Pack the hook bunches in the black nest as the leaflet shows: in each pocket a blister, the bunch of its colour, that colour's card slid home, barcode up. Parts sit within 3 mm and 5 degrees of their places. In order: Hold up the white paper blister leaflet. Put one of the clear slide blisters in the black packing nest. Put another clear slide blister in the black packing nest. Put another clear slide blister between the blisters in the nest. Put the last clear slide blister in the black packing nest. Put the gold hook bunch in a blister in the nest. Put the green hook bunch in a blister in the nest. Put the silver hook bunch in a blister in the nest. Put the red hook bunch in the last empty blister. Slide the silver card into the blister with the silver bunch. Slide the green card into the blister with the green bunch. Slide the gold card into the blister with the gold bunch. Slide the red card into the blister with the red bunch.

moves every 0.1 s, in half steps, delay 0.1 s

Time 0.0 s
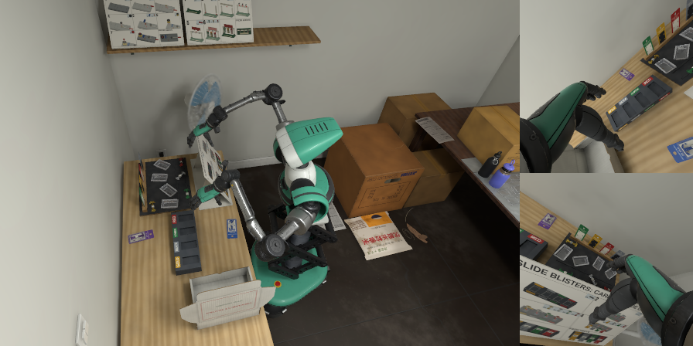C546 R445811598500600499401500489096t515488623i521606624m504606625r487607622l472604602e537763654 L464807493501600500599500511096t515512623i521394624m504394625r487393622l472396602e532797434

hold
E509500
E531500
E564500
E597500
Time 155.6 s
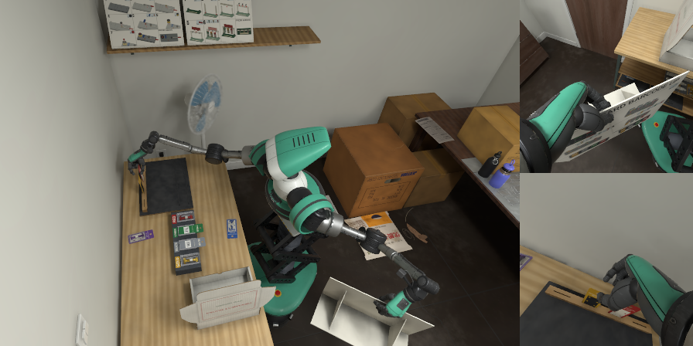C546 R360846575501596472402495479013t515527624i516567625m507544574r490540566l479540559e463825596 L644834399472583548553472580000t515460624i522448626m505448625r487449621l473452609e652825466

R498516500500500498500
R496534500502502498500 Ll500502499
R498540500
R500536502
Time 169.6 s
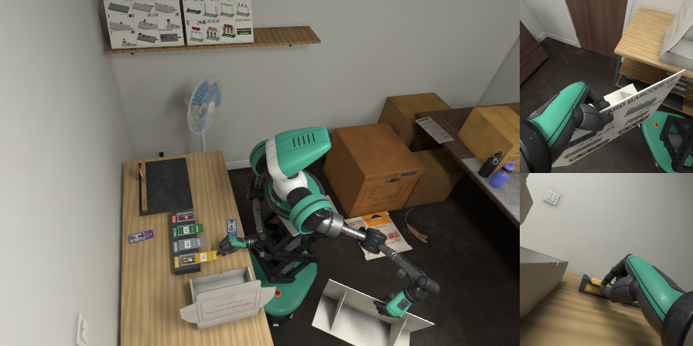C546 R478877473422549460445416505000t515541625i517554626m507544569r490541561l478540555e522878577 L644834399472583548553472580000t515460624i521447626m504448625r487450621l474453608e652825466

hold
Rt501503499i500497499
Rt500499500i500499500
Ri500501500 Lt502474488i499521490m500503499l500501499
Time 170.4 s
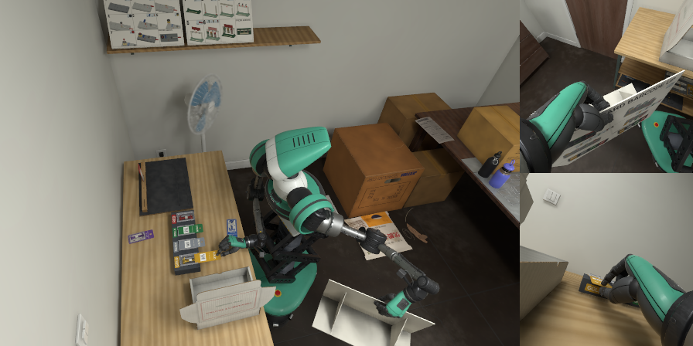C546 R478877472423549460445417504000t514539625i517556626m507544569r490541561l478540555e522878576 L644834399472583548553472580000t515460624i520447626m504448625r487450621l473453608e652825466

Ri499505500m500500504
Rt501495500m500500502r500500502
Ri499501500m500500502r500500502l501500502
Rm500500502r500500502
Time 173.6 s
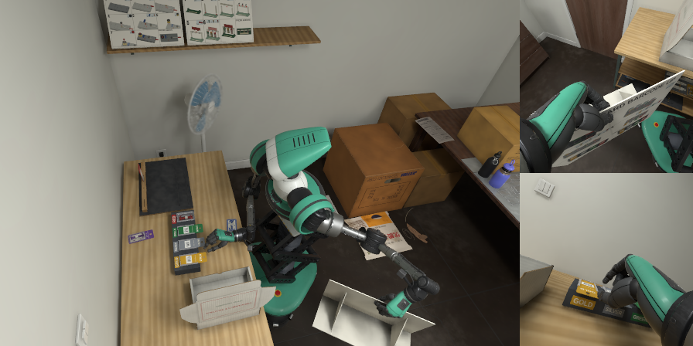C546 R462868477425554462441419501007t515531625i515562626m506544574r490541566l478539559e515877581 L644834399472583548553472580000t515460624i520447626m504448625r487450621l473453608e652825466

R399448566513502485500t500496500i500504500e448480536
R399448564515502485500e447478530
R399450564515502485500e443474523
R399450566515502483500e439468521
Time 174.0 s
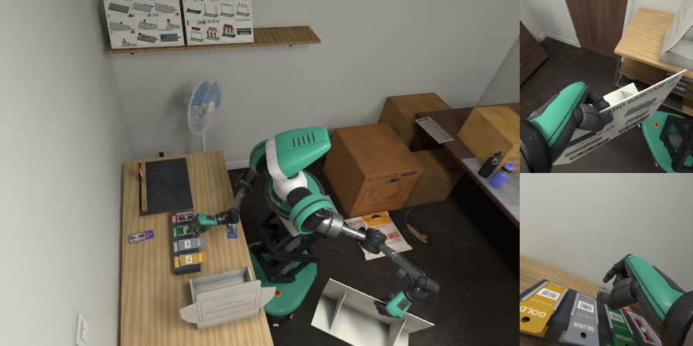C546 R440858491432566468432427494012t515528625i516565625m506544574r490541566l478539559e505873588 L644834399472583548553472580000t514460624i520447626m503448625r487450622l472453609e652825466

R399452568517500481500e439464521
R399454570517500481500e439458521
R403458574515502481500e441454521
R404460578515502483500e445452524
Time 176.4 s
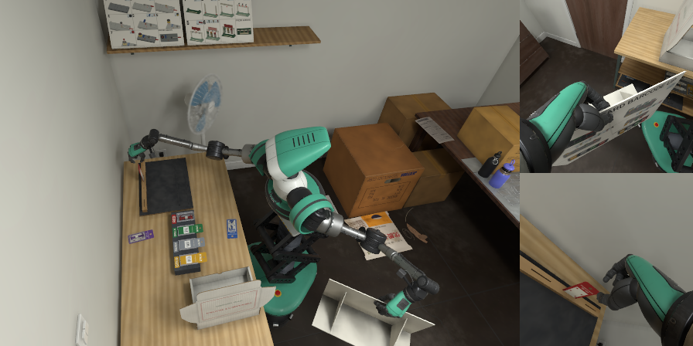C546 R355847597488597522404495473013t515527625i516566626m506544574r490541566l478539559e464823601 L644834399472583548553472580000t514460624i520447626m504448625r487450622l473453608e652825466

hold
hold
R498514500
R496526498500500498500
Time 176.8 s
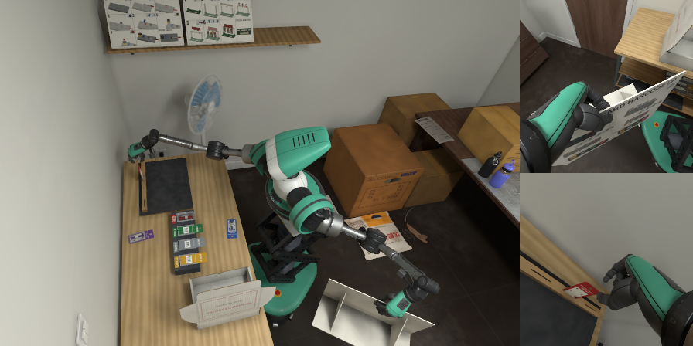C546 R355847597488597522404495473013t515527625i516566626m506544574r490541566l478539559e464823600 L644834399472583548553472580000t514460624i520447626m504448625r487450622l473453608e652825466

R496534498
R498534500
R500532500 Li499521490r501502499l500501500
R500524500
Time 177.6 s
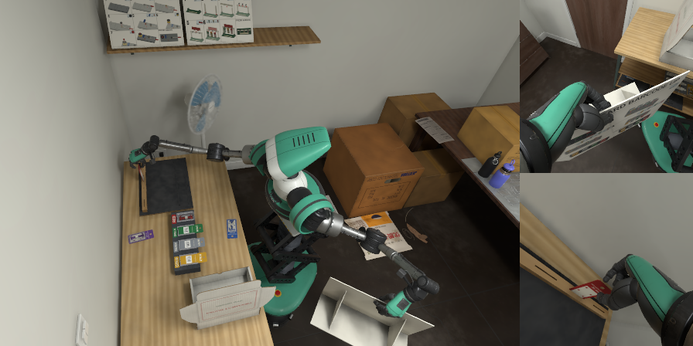C546 R354858597489597522404496473013t515527625i516566626m506544574r490541566l478539559e464826600 L644834399472583548553472580000t515460624i521448626m504448625r488449622l473452609e652825466

Rt500505500i500497500 Li499521490
Rt500508500i500495500
Ri500495500
Rt500506500i500494500 Li498519491
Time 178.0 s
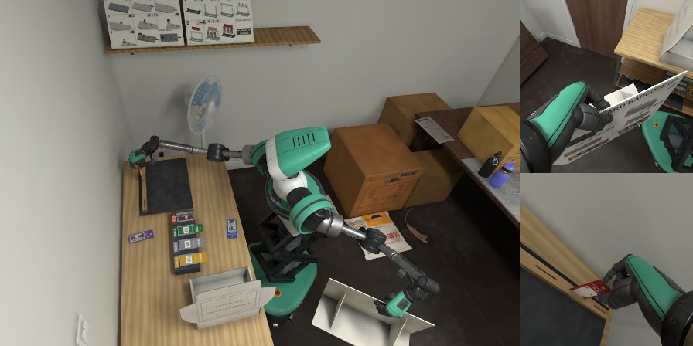C546 R354858597489597522404496473008t515531625i516564626m506544574r490541566l478539559e464826600 L644834399472583548553472580000t515460624i521448626m504448625r488450622l473453609e652825466

Rt500506500i500495500
Rt500506500i501494500
Rt500506500i501494500
Rt500505500i501494500
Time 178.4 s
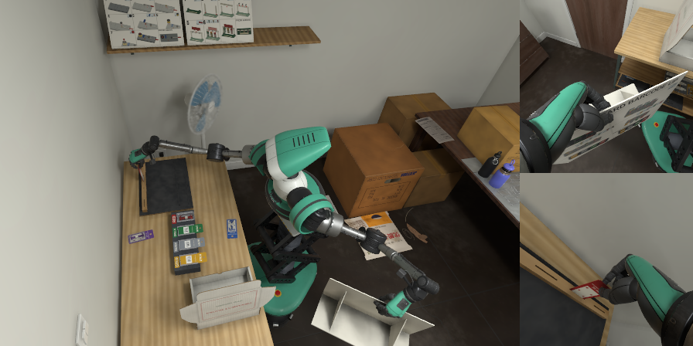C546 R354858597489597522404496473000t515538625i516557626m506544574r490541566l478539559e464826600 L644834399472583548553472580000t515460624i521448626m504448625r488450622l473453609e652825466

Rt500504499i500497499
Rt500506497i500497498m501500498r500500498l501500498
Rt500506497i500497498m501500497r500500497
Rt500507498i500496499m500500497l500500497
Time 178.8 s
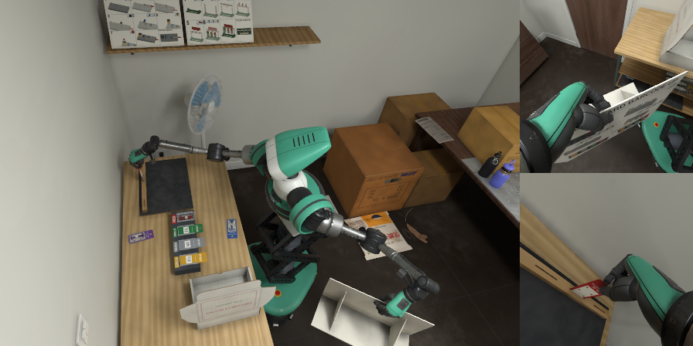C546 R354858597489597522404496473000t515541625i517552625m506544574r490541565l479539559e464826600 L644834399472583548553472580000t515460624i521448626m504448625r488450622l473453609e652825466

R500498500m500500497r500500497 Ll502502499
Rm500500497l500501498
R500494500i501496499r500501498
R498474500
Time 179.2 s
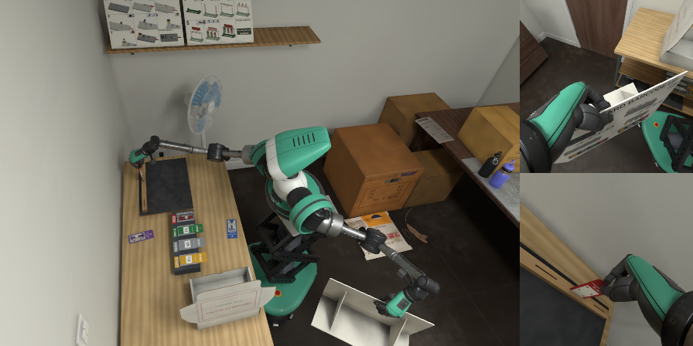C546 R354858597489597522404496473000t515542625i517552625m506544570r490541562l478540556e464826600 L644834399472583548553472580000t515460624i521448626m504448625r488450622l473453608e652825466

R498452496
R515446473498502506500
R532450445497502512500
R548466420495502518500
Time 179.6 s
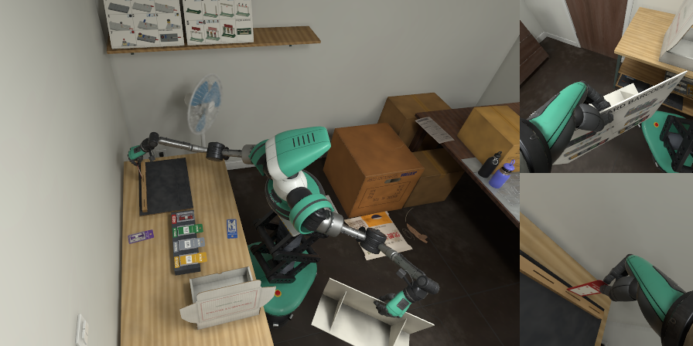C546 R355849594487597521404493473000t515543625i517552626m506544569r490541561l479541555e464826601 L644833399472583548553472580000t515460624i521448626m504448625r488450622l473453608e652825466

R559480401493502520500e534552536
R565494391493502522500
R567500391493502524500
R571502395493502524500
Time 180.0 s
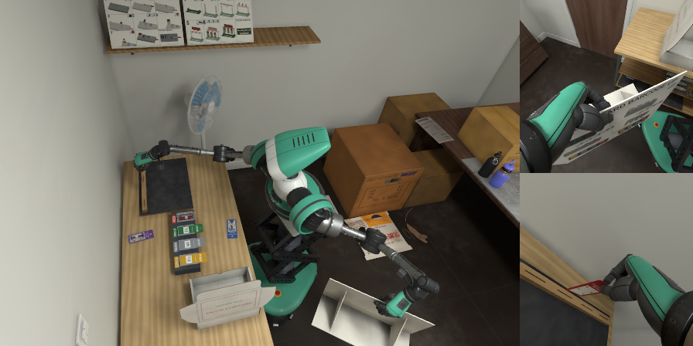C546 R367844574473595518406478475000t515543625i517552626m506544569r490541561l479541555e472837608 L644834399472583548553472580000t515460624i521448626m504448625r488450622l473453608e652825466

R577504399493502524500
R584506404491504526500
R592508410491504526500
R598510416493502526500t501504499
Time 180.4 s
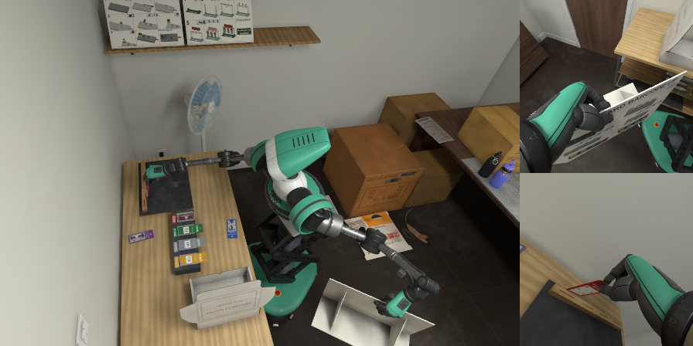C546 R383844552455588514411458479000t515543625i517552626m506544569r490541561l479541555e479847609 L644834399472583548553472580000t515460624i521448626m504448625r488450622l473453608e652825466

R602510420493502526500 Lt503474488l500501499
R605512427493502526500e537542486
R609512431493504528500e539540484
R613512437493504528500e539540478
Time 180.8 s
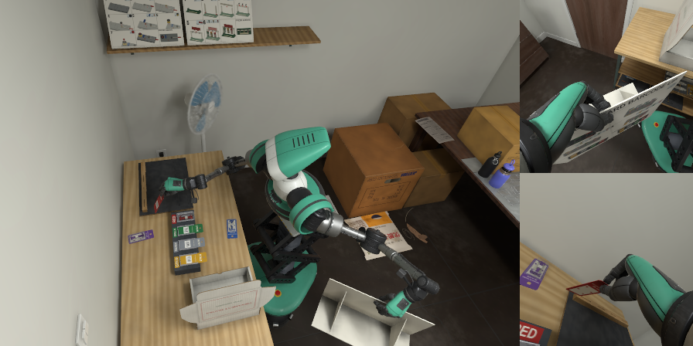C546 R402845537441580510420443483000t515543625i517552626m506544569r490541561l479541555e487857606 L644834399472583548553472580000t515460624i521448626m504448625r488450622l473453608e652825466

R615514439493502526500e539540474
R615514443493502524500e539540470
R614514447493504524500e540536464
R616514449493504524500e540534460
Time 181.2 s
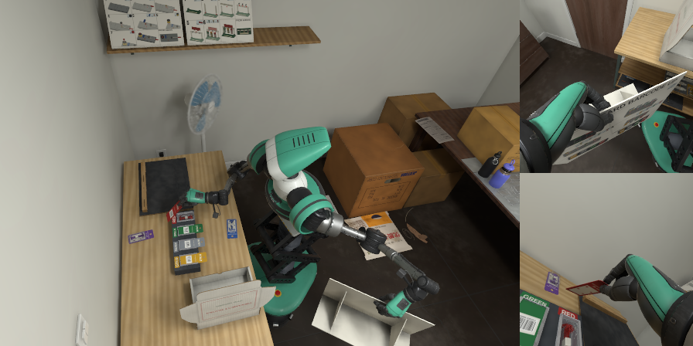C546 R429848522425565506434425489000t515543625i517552626m506544569r490541561l479541555e495865601 L644834399472583548553472580000t515460624i521448626m504448625r488450622l473453608e652825466

R614512449495502522500e538532458
R600512454495502518500e534528457
R584510462495502514500
R565510471498500510500
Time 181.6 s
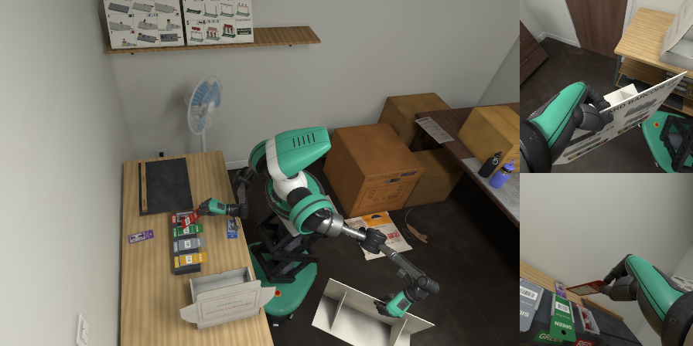C546 R453850512415553505447415495000t515543625i517552626m506544569r490541561l479541555e503872593 L644834399472583548553472580000t515460624i521448626m504448625r488450622l473453608e652825466

R547508478500500506500
R525504489
hold
R500500500
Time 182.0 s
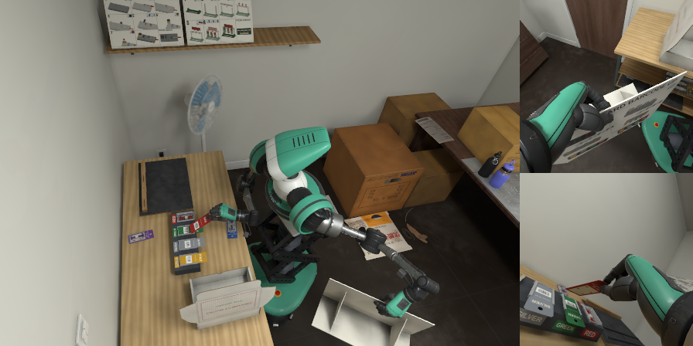C546 R463851507413548505452413496000t515543625i517552626m506544569r490541561l479541555e508875588 L644834399472583548553472580000t515460624i521448626m504448625r488450622l473453608e652825466

Li498520490l502501500
B500499500
B496494500
B490485500
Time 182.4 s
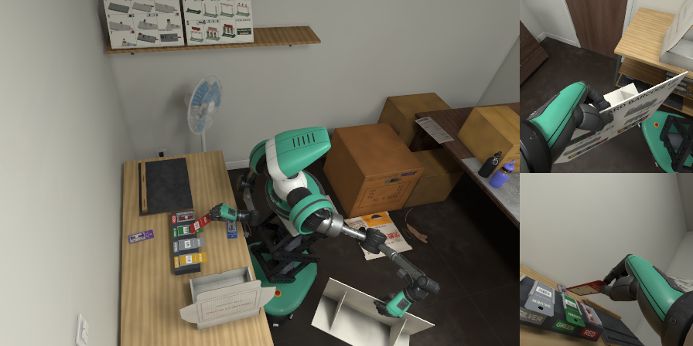C546 R463851507413548505451413496000t515543625i517552626m506544569r490541561l479541555e508875588 L644834399472583548553472580000t515461624i522448626m504448625r488450622l474453608e652825466

B484476500
B480469500
B477466499
B477466499
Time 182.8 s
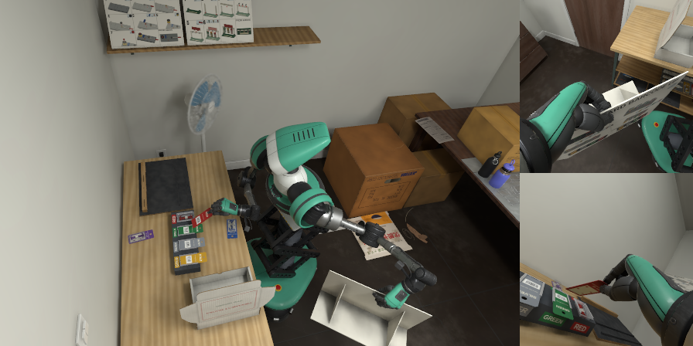C546 R464851519413548505451413496000t515543625i517552626m506544569r490541561l479541555e509875599 L645834411472583548553472580000t515461624i522448626m504448625r488450622l474453608e653825477

B480470500
B485478500
B492487500
hold
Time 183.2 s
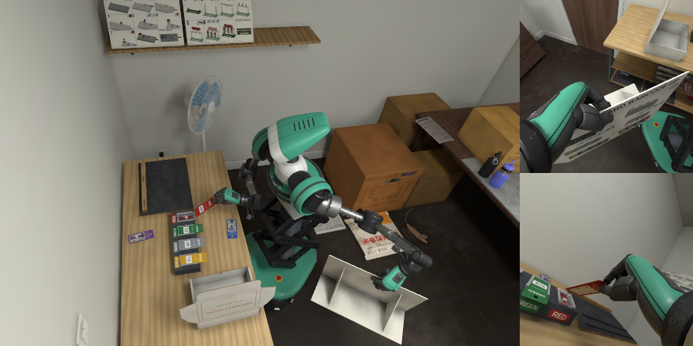C546 R466851534413548505451413496000t515543625i517552626m506544569r490541561l479541555e511875614 L647833426472583548553472580000t515461624i522448626m504448625r488450622l474453608e655825492

hold
hold
hold
hold
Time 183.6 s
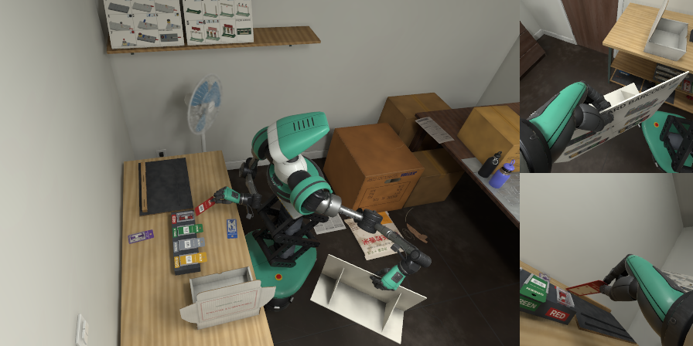C546 R466851535413549505451413495000t515543625i517552626m506544569r490541561l479541555e511875616 L646834427472583548553471580000t515461624i522448626m504448625r488450622l474453608e655825494

hold
hold
hold
Lt504474488i498519491l500501499
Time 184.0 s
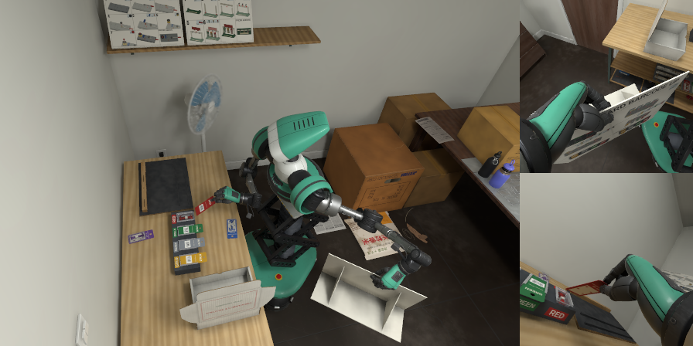C546 R466851536413548505451413496000t515543625i517552626m506544569r490541561l479541555e511875616 L646833427472583548553472580000t515461624i522448626m504448625r488450622l474453609e655825494

hold
hold
Li499520490
hold
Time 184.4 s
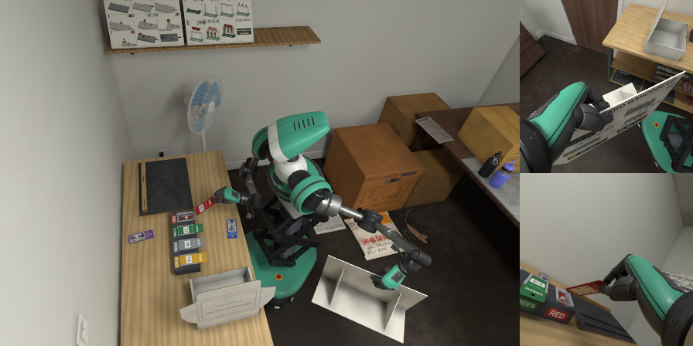C546 R466851535413548505451413496000t515543625i517552626m506544569r490541561l479541555e511875616 L646834427472583548553472580000t515460624i519448626m504448625r488450622l473453608e655825494

hold
Li497519491l500501500
R498506502500502500500
R492520502498508502500
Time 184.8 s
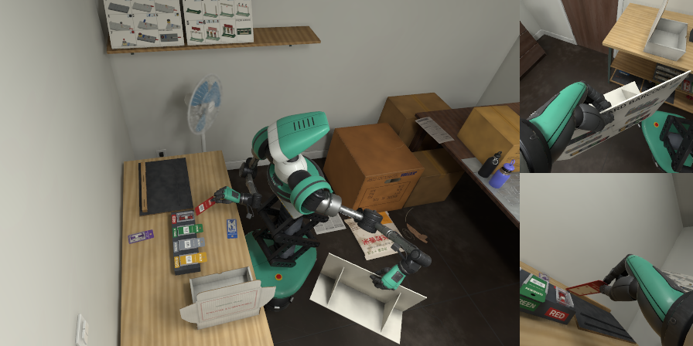C546 R466851535413548505451413496000t515543625i517552626m506544569r490541561l479541555e511875616 L646834427472583548553472580000t516461624i523448626m504448625r488450622l473453608e655825494

R490530500498512502500
R490530498498512502500e517508485
R492526498498510502500e523508487
R496522500e522506495
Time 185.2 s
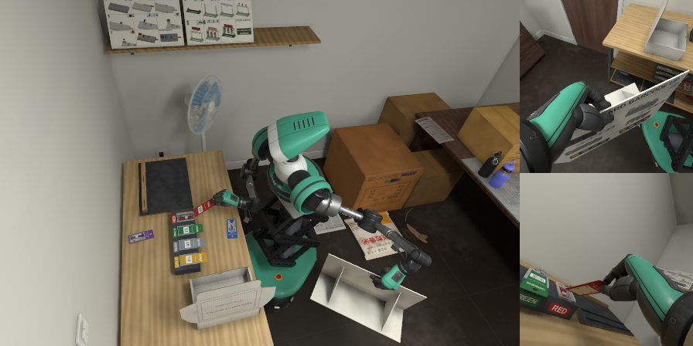C546 R464856535413547511452412500000t515543625i517552626m506544569r490541561l479541555e513876614 L646834427472583548553472580000t516461624i522448626m504448625r488450622l473453608e655825494

R496518502e516504503
R494512502
R492510500
R492508500
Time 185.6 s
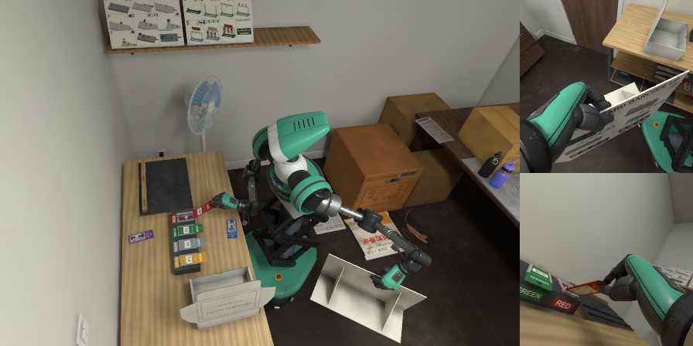C546 R463860536413547513453412502000t515543625i517552626m506544569r490541561l479541555e516877613 L647834427472583548553472580000t516461624i522448626m504448625r488450622l473453608e655825494

R498510500
R506516502
R512524505
R514532505 Lt502474488l502501499
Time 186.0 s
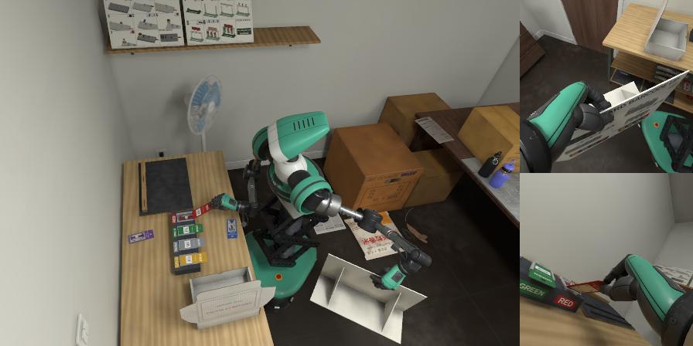C546 R463863535413547513453412502000t515543625i517552626m506544569r490541561l479541555e516877614 L646834427472583548553472580000t516461624i522448626m504448625r488450622l473453608e655825494

R514534503
R510534502
R506530502
R502526500
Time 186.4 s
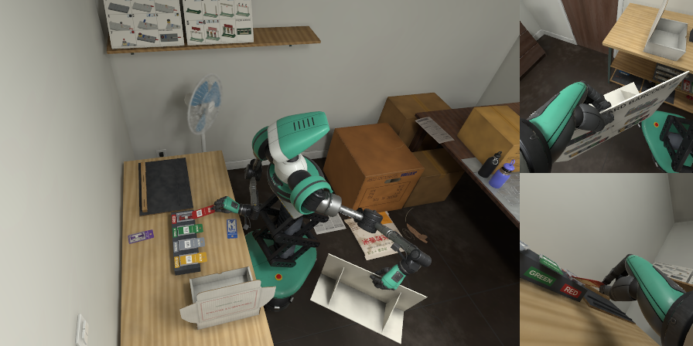C546 R465870536413547513453412502000t515542625i517553626m506544569r490541561l479541555e519877615 L646834427472583548553472580000t516461624i522448626m504448625r488450622l474453608e655825494

R498522500 Lr500502499l500501500
R494518500500500498500
R490512500
R486508497
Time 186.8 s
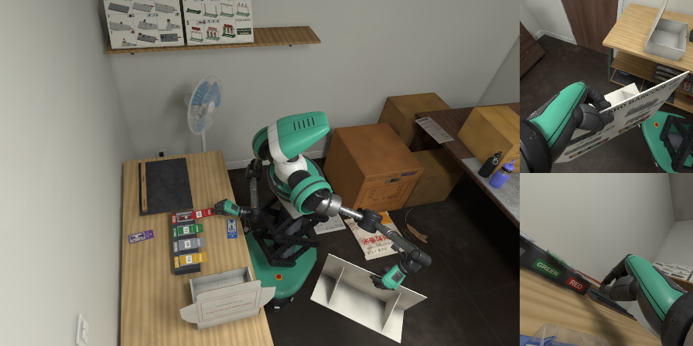C546 R465875536413547513453412502000t516542625i517553626m506544569r490541561l479541555e519877616 L646834427472583548553472580000t516461624i522448626m504448625r488450622l474453608e655825494

R486506497
hold
hold
hold
